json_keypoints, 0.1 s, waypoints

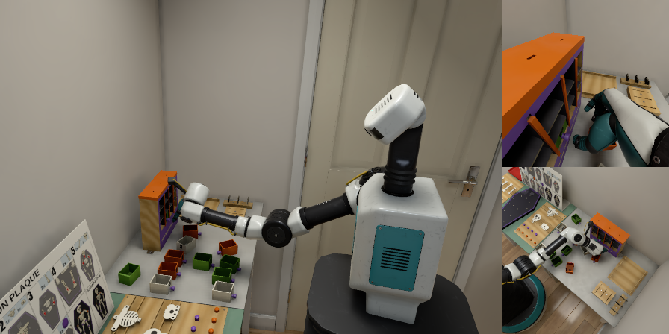R 729 -312 92, 53 5 -85, 10 -100 0, 34, tips 15 13 124, 15 80 125, 6 44 74, -10 40 66, -21 39 60. Base. Camera 134 800 831, 25 -89 -39, -96 -29 5
{"arm": {"points": [666.1, -318.1, 194.3, 726.6, -285.1, 92.4, 731.8, -338.6, 92.4], "thumb": [14.7, 13.3, 124.2], "index": [14.8, 80.5, 125.4], "middle": [6.1, 43.5, 73.9], "ring": [-9.7, 39.9, 65.8], "little": [-21.0, 38.9, 59.5]}, "base": [0.0, 0.0, 0.000]}

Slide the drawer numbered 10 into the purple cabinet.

{"arm": {"points": [646.4, -322.0, 189.6, 707.2, -290.8, 87.6, 712.1, -341.9, 87.9], "thumb": [15.4, 16.7, 124.2], "index": [15.3, 77.0, 125.4], "middle": [6.1, 43.3, 73.8], "ring": [-9.7, 39.9, 65.7], "little": [-20.8, 38.8, 59.6]}, "base": [0.1, 0.0, 0.000]}
